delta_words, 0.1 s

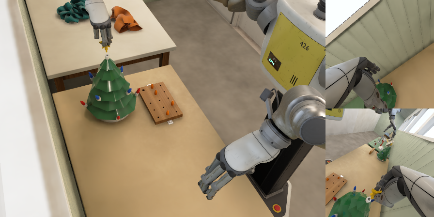R -172 684 928, 0 100 0, 33 0 -94, 4, tips 17 39 134, 26 59 135, 7 60 135, -11 47 60. L 184 617 350, 0 100 0, 91 0 41, 104, tips 9 10 133, 25 -112 135, 6 -113 135, -11 -113 131. Base. Camera 1059, 4 75 66, 100 -6 0

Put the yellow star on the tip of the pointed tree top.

R right 1 down 4 tipaway 0 close 4t501508498i499496499m500496499r500500500 L right 0 tipaway 0 B500500500
